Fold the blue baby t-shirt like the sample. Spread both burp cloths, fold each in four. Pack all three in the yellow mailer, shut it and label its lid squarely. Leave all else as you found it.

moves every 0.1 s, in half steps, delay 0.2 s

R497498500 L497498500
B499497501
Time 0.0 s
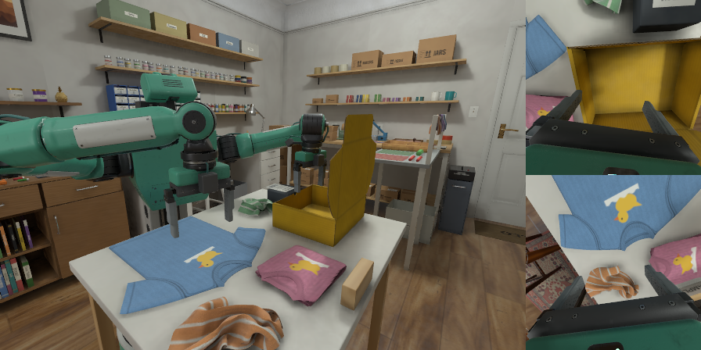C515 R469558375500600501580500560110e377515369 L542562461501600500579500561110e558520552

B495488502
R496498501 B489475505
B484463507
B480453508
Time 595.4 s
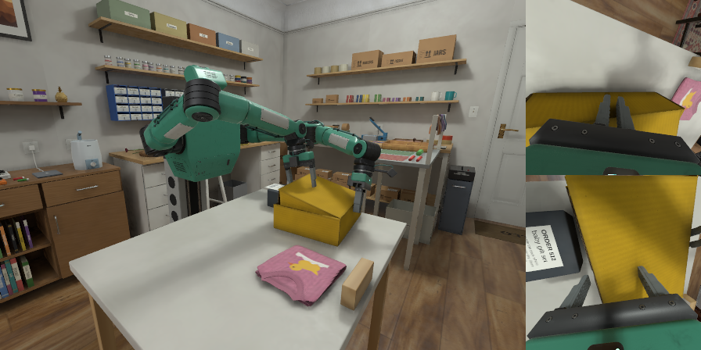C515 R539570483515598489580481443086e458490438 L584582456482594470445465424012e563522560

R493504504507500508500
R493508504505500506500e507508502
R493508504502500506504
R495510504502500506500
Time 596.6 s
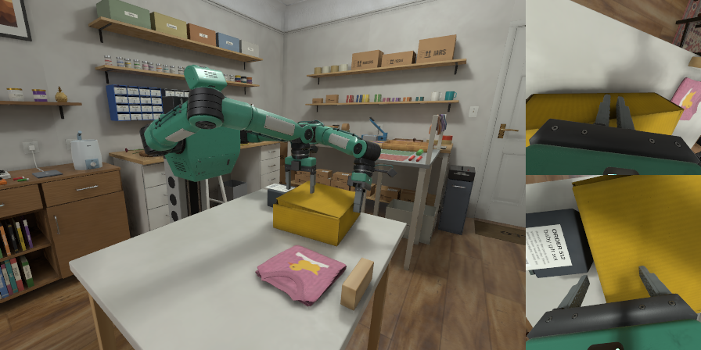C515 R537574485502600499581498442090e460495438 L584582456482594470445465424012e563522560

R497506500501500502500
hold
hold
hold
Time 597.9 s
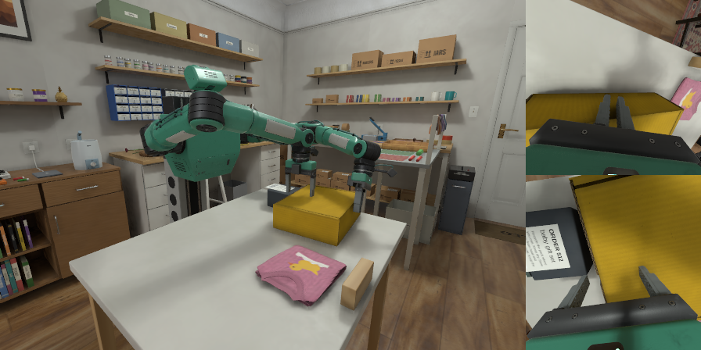C515 R537577485500600500581500442090e461497437 L584582456482594470445465424012e563522560

hold
R498502501
R498504501
R498504501
R497502500
hold
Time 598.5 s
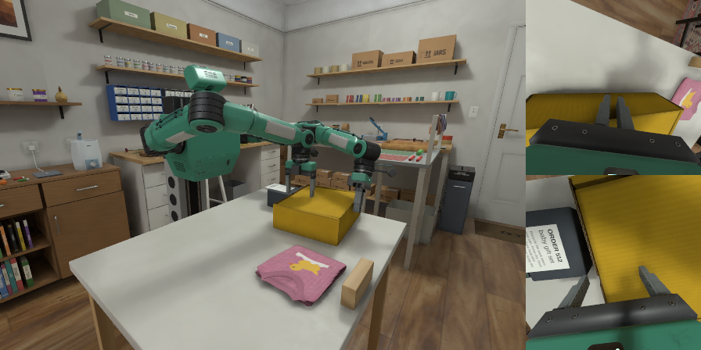C515 R537578485500600500581500442090e461498438 L584582456482594470445465424012e563522560

hold
R497496500 L503496497
R496488501 L510492494
R498480501 L512488492
R498476501 L510484496
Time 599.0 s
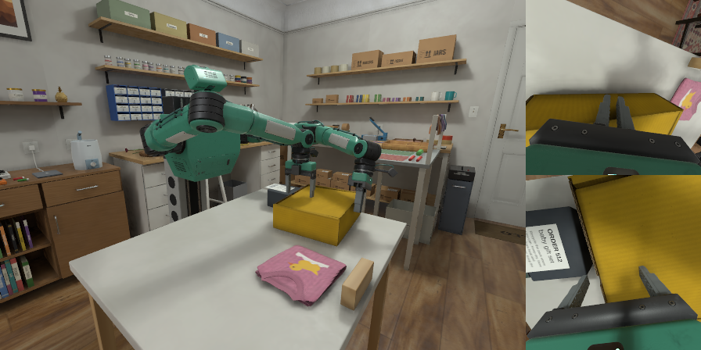C515 R537578485500600500581500442090e461498437 L584582456482594470445465424012e563522560

R498476501 L512468508
R496476501 L514452517e500476503
R496480501 L514442522
R498484501 L513444521
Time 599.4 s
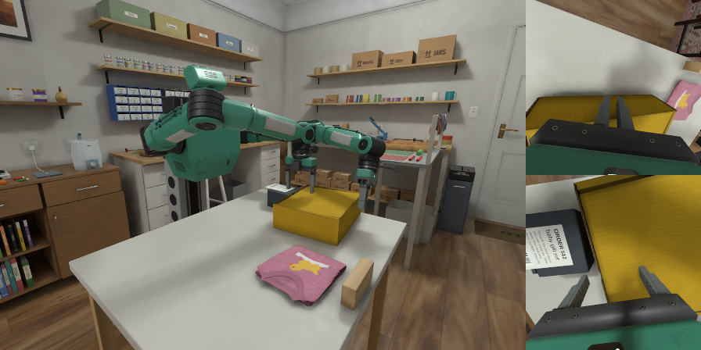C515 R537573485500600500581500442090e460496438 L588577455482594470445465424012e562521558

L506464513
hold
hold
hold
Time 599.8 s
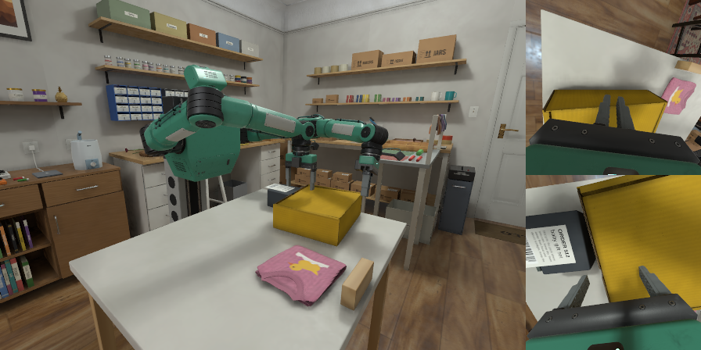C515 R537571485500600500581500442090e460495438 L590568459482594470445465424012e563515561

R488486486503508497492 L498484513496494498503
R479472473505516496485 L498470523490488498504
R473460460506520495500 L499458533489486499500
R470456457508520493492 L496456535489488499500e517478559
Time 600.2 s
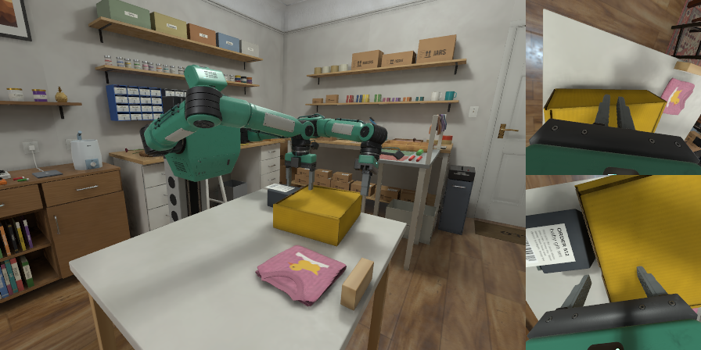C515 R536569483501600501579500439075e459494437 L590567460483593468447464423016e564515563

R471456451508520493500 L497454537489488499500
R471456451507520496493 L495454536489486499504
R475462453507520496500 L492462536489486499500
R479470457506520495494e455494476 L489470533489486499500
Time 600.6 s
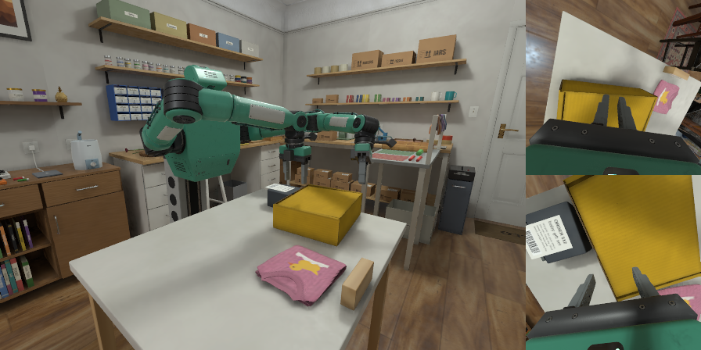C515 R530560474506600506569500428060e447491429 L590558468488590459454458422020e568510578

R484478461508524493500e459494480 L487480527486482499500
R490482464509530492494 L481484524482478497503
R494486466511532491500 L478488524482476497500
R495488464511532491494 L477488522480476499500e500488558
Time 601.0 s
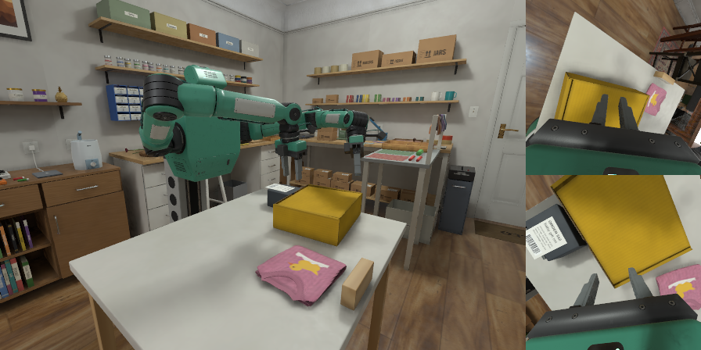C515 R527555465511599510556502417048e437489423 L588552474495586449464451421023e570507591

R497488463511532491500 L477490522480476499500
R500488463511532491494 L476492524480476499503
R504490462511532491500 L474492525480476499500
R507490462511532491494 L474494525480476499500
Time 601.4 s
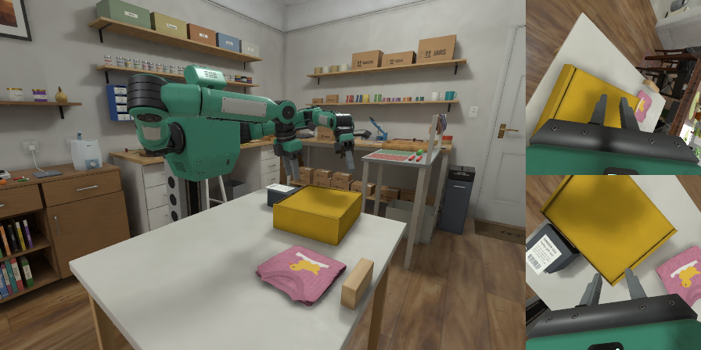C515 R526553458519597513538505408042e428490419 L584551478505578438475441423023e570505605

R507490462511532491500 L473494524480476496500
R505490464511532491494 L473496524482476497504
R505492464511532491500 L472496522480476499500
R508492467511532491494 L473498521480476499500
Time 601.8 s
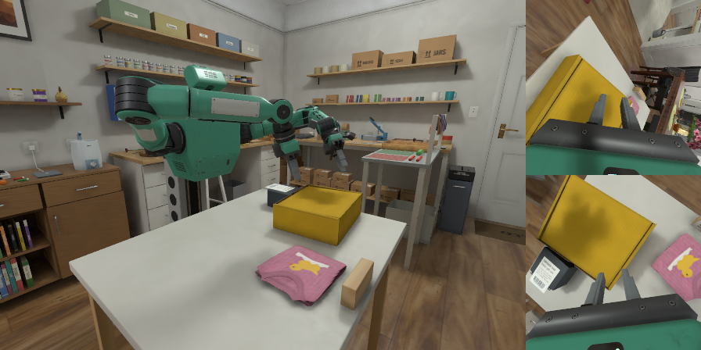C515 R528551450529594515515511402030e422491417 L579550483518568429487430429026e569503615

R509492468511532491500 L472500519480476499500
R509492468511532491494 L469502519480476499500
R509492471511532491500e487498498 L466506516482478497500
R508494472511532491496 L465508515482478497500
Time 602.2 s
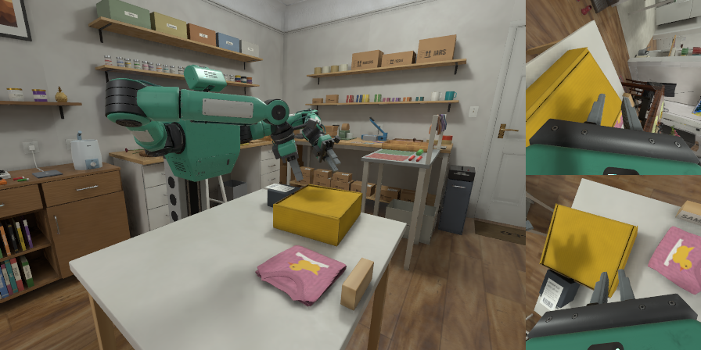C515 R530549442539591514490520402012e418493415 L573550488534556424499420440030e569508620

R506494476511532491500 L462510514482476497500
R504494480511532491494 L462512514479476497500e506534476
R504494483511532491500 L462514512479476497500e508536469
R502496487511530491500 L462514512482476497500
